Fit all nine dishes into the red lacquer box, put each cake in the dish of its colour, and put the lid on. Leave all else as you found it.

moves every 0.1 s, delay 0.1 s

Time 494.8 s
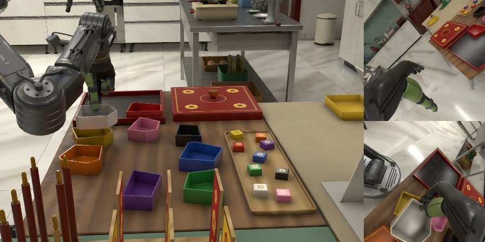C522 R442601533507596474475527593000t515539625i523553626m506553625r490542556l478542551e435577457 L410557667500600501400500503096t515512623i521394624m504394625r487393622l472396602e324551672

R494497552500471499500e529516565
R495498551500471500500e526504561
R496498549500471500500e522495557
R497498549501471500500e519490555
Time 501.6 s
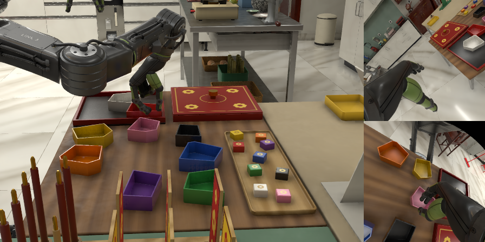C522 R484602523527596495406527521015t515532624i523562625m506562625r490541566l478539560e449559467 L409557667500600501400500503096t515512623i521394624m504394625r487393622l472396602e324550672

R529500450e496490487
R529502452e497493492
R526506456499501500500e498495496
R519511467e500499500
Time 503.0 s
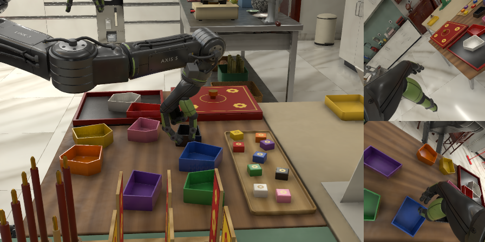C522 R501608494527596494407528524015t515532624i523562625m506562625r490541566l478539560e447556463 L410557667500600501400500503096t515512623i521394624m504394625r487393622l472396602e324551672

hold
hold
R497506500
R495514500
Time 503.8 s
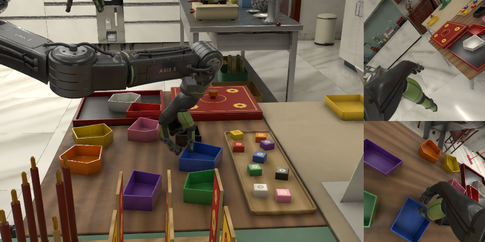C522 R500617494527596494407528524010t515534624i523559625m506559625r490541566l478539560e446560463 L410557667500600501400500503096t515512623i521394624m504394625r487393622l472396602e324551672

R499503500t500504500i500496500m500495500
Rt500504500i500496500
Rt500504500i500496500m500495500
Rt500499500i500495500m500495500
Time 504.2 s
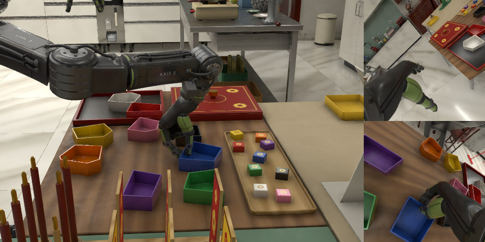C522 R500618494527596494407528524002t515538625i524555625m506555625r490541566l478539560e446560463 L410557667500600501400500503096t515512623i521394624m504394625r487393622l472396602e324551672

Ri500495500m501500500
Rt500507498i499498499m500498499
Rt501516495i499498498m499497497r500500497l501501498
Rt502521492i498496497m499493496
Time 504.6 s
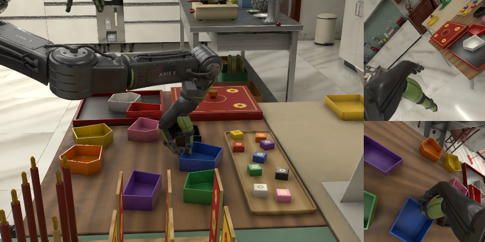C522 R500618494527596494407528524000t515538624i523553625m506553625r490541565l478539559e446560463 L410557667500600501400500503096t515512623i521394624m504394625r487393622l472396602e324551672

R499497500t502517493i499494497r500500497l501501497
R499487500t502516494i498492497m500492496r500500497l501500497
R499476500
R498468502m499492496r500500497l500500498
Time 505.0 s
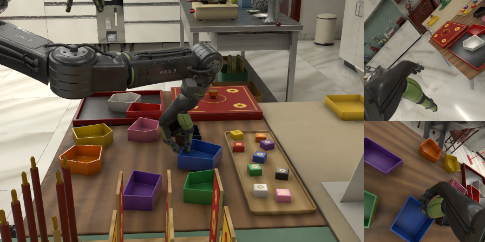C522 R500613494527596494407527524000t516540624i523554625m507553625r490541561l479540556e446558462 L410557667500600501400500503096t515512623i521394624m504394625r487393622l472396602e324551672

R494465506i499492497r500500497l500500498
R482470519500498500500
R470479533499496500500t501516494r500501497l500501498
R462488542499496499500
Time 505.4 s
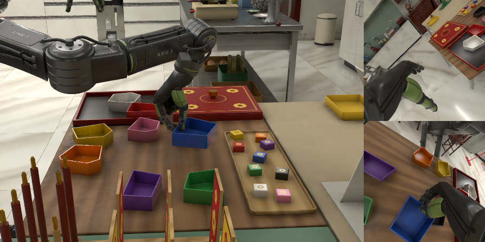C522 R493601502527596494406527521000t515539624i524554625m506553625r490541559l479540553e446556461 L410557667500600501400500503096t515512623i521394624m504394625r487393622l472396602e324551672

R460495545500496499500e501501502
R459498546501495500500r500501498l500501498
R459499546501495500500
R459500546500496501500
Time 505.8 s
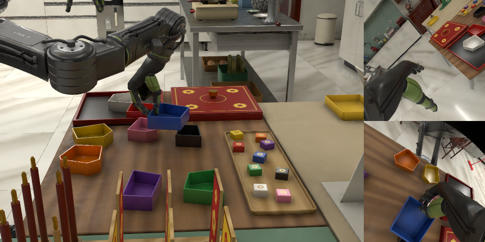C522 R476600522528596496405528514000t515539624i524554625m506553625r490542556l478541551e447558463 L410557667500600501400500503096t515512623i521394624m504394625r487393622l472396602e324550672

R459499546500496501500
R459498546501495500500
R459498545501495500500
R460498545500495500500e510508534
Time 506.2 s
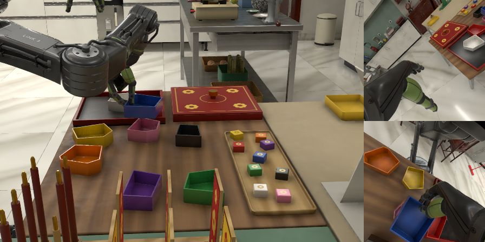C522 R459600541528596498404528508000t515539624i524554625m506553625r490542556l478541551e451562475 L410557667500600501400500503096t515512623i521394624m504394625r487393622l472396602e324550672

R460499545500495500500e512497538
R461501543501496500500e510496539
R464503540501496500500
R471507531501497500500
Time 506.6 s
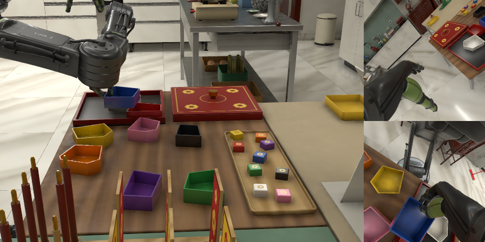C522 R442601560528596500404528501000t515539624i524553625m506553625r490542556l478541551e455563492 L409557667500600501400500503096t515512623i521394624m504394625r487393622l472396602e324551672

R480509521500498500500
R490507510
R497502502501499500500
hold
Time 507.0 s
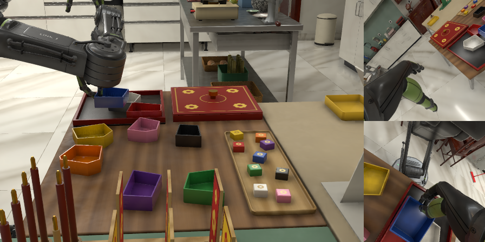C522 R437604567528596500404528499000t515539624i524553625m506553625r490542556l478541551e455565499 L409557667500600501400500503096t515512623i521394624m504394625r487393622l472396602e324551672

hold
hold
hold
R501499498
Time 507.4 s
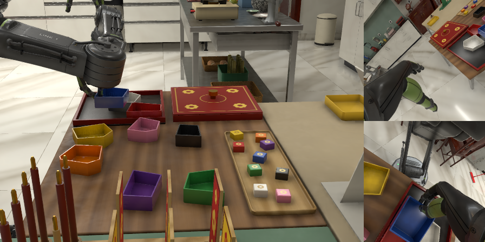C522 R437604566528596501404528499000t515539624i524553625m506553625r490542556l478541551e455565499 L409557667500600501400500503096t515512623i521394624m504394625r487393622l472396602e324551672

hold
R500499498
hold
hold
R499502500500499498500
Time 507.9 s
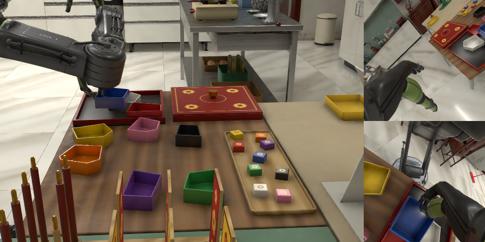C522 R437605566528596501404528499000t515539624i524553625m506553625r490542556l478541551e455565498 L409557667500600501400500503096t515512623i521394624m504394625r487393622l472396602e324551672

R499506501499498497500
R499507501
R500505500
R500506499
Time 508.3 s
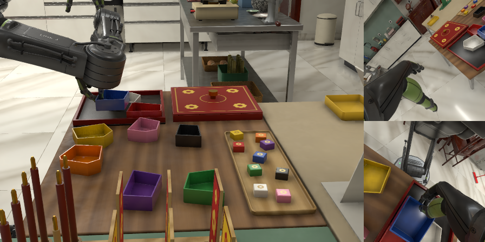C522 R437607567530595500405530497000t515539624i524553625m506553625r490542556l478541551e454566499 L409557667500600501400500503096t515512623i521394624m504394625r487393622l472396602e324551672

R500507498
R499506499
R499505501
R500505501
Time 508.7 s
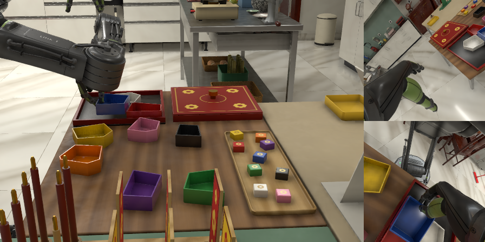C522 R437611567530595500405530497000t515539624i524553625m506553625r490542556l478541551e454568499 L409557667500600501400500503096t515512623i521394624m504394625r487393622l472396602e324551672

R500505500
R499506499
R499508499
R501508499
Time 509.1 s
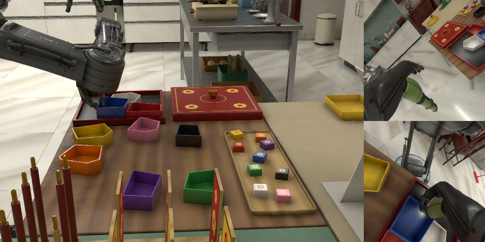C522 R437614567530595500405530497000t515539624i524553625m506553625r490542556l478541551e453569499 L409557667500600501400500503096t515512623i521394624m504394625r487393622l472396602e324551672

R502507499
R502504499
R500502499t501512496i498494498m500495498r500501500
Rt500504499i499498499m500498499
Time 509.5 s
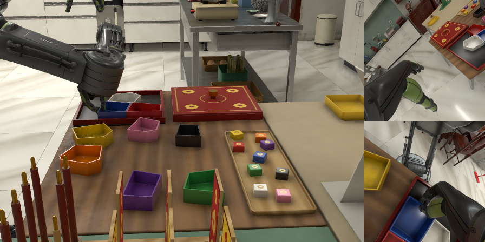C522 R438617567530595500405530497000t515539624i524553625m506553625r490542556l478541551e453570499 L409557667500600501400500503096t515512623i521394624m504394625r487393622l472396602e324551672

Rt500499500i500501500m500501500r500499500
Rt500497500i501504500m500504500r500499500
Rt500496499i501506500m500506500
R500499499t500494499i500507500m500508500r500499504l500499504
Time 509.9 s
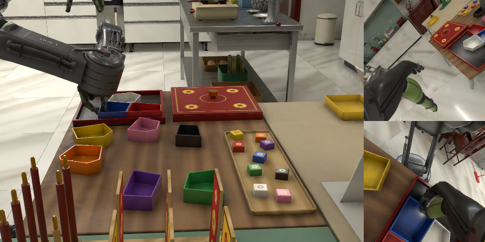C522 R438617567530595500405530497006t515536624i524557625m506556625r490542556l478541551e453570499 L409557667500600501400500503096t515512623i521394624m504394625r487393622l472396602e324551672

Rt500495500l500499503
Rm500503501r500499507l501498506
Rt500499501l500500503
Rr500499503l500500503
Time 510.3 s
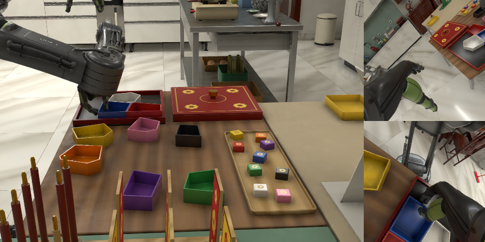C522 R438617567530595500405530497016t515531624i524562625m506562625r490540562l478540556e453570499 L409557667500600501400500503096t515512623i521394624m504394625r487393622l472396602e324551672

Rr500500502l500500502
Rr500500502
Rr500500503l501499502
R500498499
R500488499
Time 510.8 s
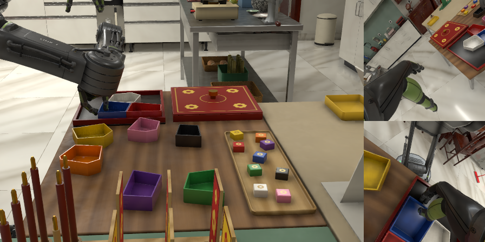C522 R438616567530595500405530497016t515531625i524562625m506562626r490540566l479539559e453570499 L409557667500600501400500503096t515512623i521394624m504394625r487393622l472396602e324551672

R500477498
R504470492500502500500
R509469483500506500500
R518477468500512500500
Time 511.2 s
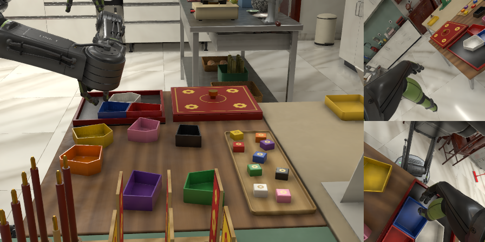C522 R440605564530595499405530501016t515531625i524562625m506562626r490540566l479539559e454565496 L409557667500600500400500503096t515512623i521394624m504394625r487393622l472396602e324551672

R527487456500517500500
R531495450500519501500
R531498450500519501500e487487447
R532500450500519500500
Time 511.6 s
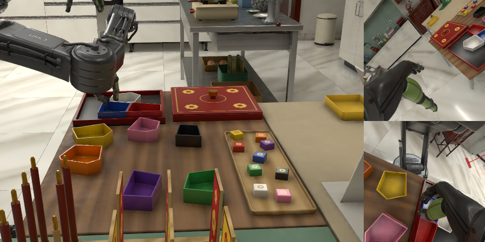C522 R453602544528596492408529526016t515531625i524562625m506562626r490540566l479539559e451561474 L409557667500600501400500503096t515512623i521394624m504394625r487393622l472396602e324551672

R532499452500519500500
R533499452500519500500
R533500452500520500500
R534500451500519500500
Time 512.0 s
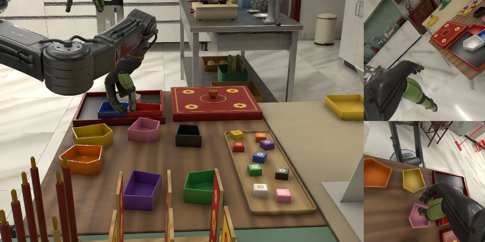C522 R467602523524596484419529552016t515531625i524562625m506562626r490540566l479539559e443555456 L409557667500600501400500503096t515512623i521394624m504394625r487393622l472396602e324551672

R534499452500519500500
R534499453500519500500
R535499453500518500500
R535499453500518499500
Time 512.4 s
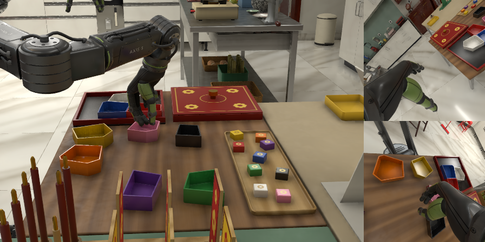C522 R482602502518596479437528572016t515531625i524562625m506562626r490540566l479539559e437552448 L409557667500600501400500503096t515512623i521394624m504394625r487393622l472396602e324551672

R535499453500518499500
R535499453500518500500
R535500454500518500500e505499505
R534503456499517500500e508500510
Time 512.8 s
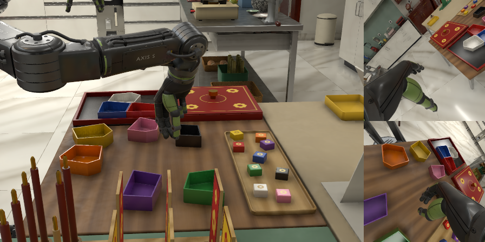C522 R498602481512596476459527587016t515531625i524562625m506562626r490540566l479539559e437551448 L410557667500600501400500503096t515512623i521394624m504394625r487393622l472396602e324551672

R532505459499515499500
R524510470500511499500
R515513481500508499500
R507509492
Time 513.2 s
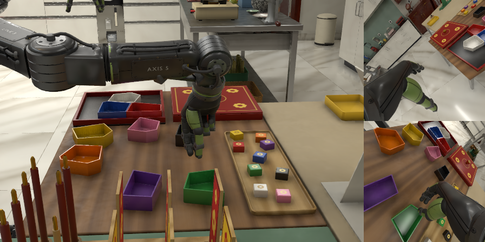C522 R509607467507596475476526593016t515531625i524562625m506562626r490540566l479539559e442553453 L410557667500600501400500503096t515512623i521394624m504394625r487393622l472396602e324550672

R502502498
hold
hold
hold
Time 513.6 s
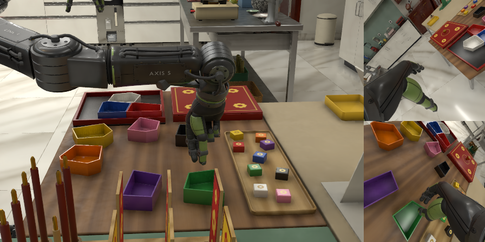C522 R509608467507596474476527593016t515531625i524562625m506562626r490540566l479539559e442553454 L410557667500600501400500503096t515512623i521394624m504394625r487393622l472396602e324550672

hold
R498499501
R497498502
hold
hold
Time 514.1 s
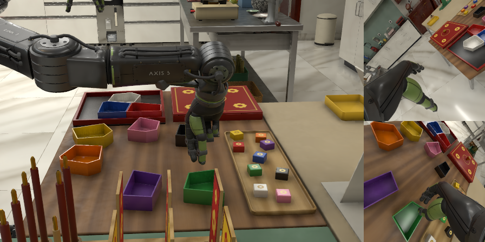C522 R509608467507596474476527593016t515531625i524562625m506562626r490540566l479539559e442553454 L410557667500600501400500503096t515512623i521394624m504394625r487393622l472396602e324550672

hold
R498506499
R498514498
R498518498
R498518499t500506500i500496501m500495500
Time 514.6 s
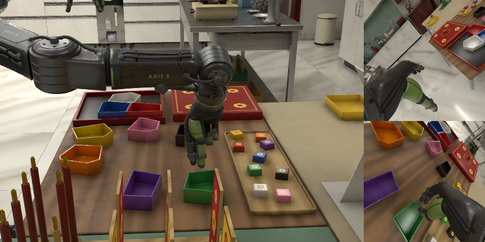C522 R509612466507596474476527593016t515531625i524562625m506562626r490540566l479539559e442555454 L410557667500600501400500503096t515512623i521394624m504394625r487393622l472396602e324550672

R498514500
R499508501t500506500i500495500m500494500
R499503500t500506500i500493500m500494500
Rt500506500i500493500m500494500
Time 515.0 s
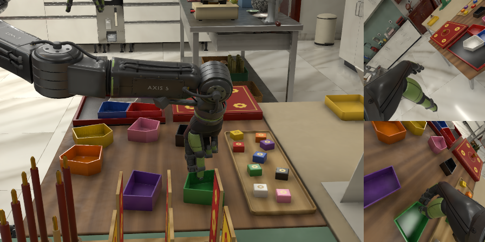C522 R509618466507596474476527593005t515537625i524557626m506556626r490540566l479539559e442556454 L410557667500600501400500503096t515512623i521394624m504394625r487393622l472396602e324550672

Rt500506499
Rt501507497i499497498m500497498r500500499
Rt501514494i498495497m499495496r500500497l500500498
Rt502519492i498493496m499492495
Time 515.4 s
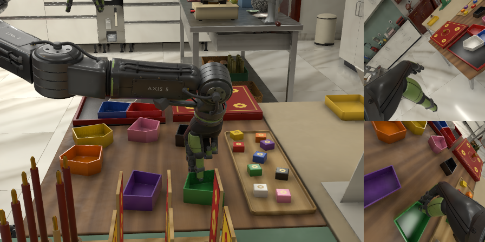C522 R509618466507596474476527593000t515538625i524554626m507554626r491540566l479539559e442556454 L410557667500600501400500503096t515512623i521394624m504394625r487393622l472396602e324550672

R499498501r500500497l501500497
Ri498491497r500500497
Rl501501497
Rr500500497
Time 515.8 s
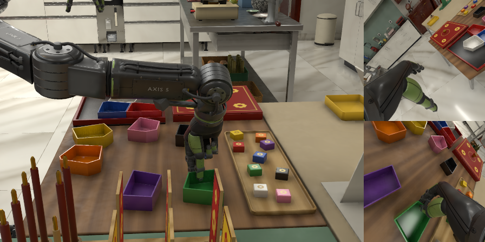C522 R509618466507596474476527593000t515540624i524554626m506554625r491540562l479539556e442556454 L410557667500600501400500503096t515512623i521394624m504394625r487393622l472396602e324550672

hold
R499497500r499500497l500500498
hold
hold
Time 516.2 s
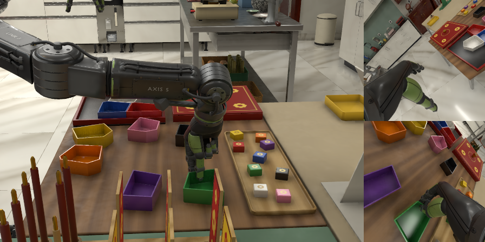C522 R509618466507596474476527593000t515540624i523554626m506553625r490540559l479540553e442556454 L410557667500600501400500503096t515512623i521394624m504394625r487393622l472396602e324550672

Rr500501498l500501498
hold
R499492500
R499481500
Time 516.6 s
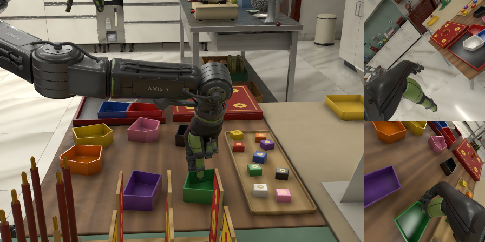C522 R509617466507596474476527593000t515540624i523554626m506553625r490540557l479541551e442556454 L410557667500600501400500503096t515512623i521394624m504394625r487393622l472396602e324550672

R499471502r500502499l500501499
R498466504499501500500
R494467515
R489474534
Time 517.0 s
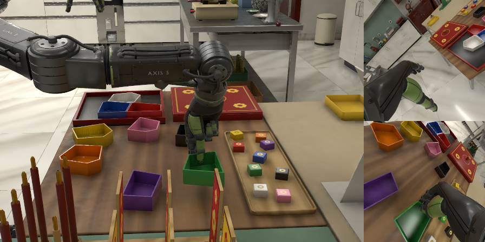C522 R508604469507596473477527593000t515540624i523554626m506553625r490542556l478542550e441552452 L410557667500600501400500503096t515512623i521394624m504394625r487393622l472396602e324550672

R486484549e497495496
R484492556500501500500
R483497558
R482499559
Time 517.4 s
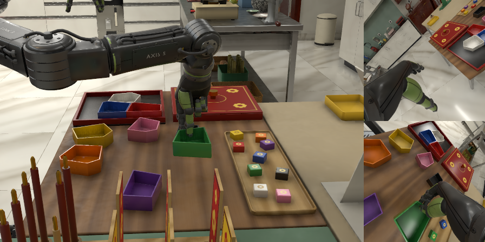C522 R502600492507596473478528593000t515540624i523553626m506553625r490542556l478542550e441552452 L410557667500600501400500503096t515512623i521394624m504394625r487393622l472396602e324550672

R483499559
R483498558500501499500
R483498558
R483498558e514505524
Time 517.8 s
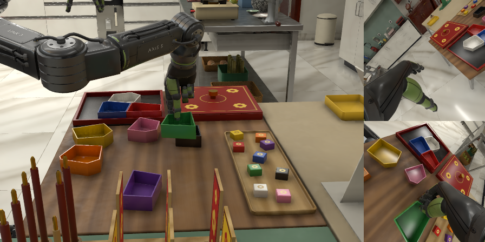C522 R494600517507596473479528594000t515540624i523553626m506553625r490542556l478542550e445555459 L410557667500600501400500503096t515512623i521394624m504394625r487393622l472396602e324550672

R483498558
R483498558501501500500
R483499558
R484498557
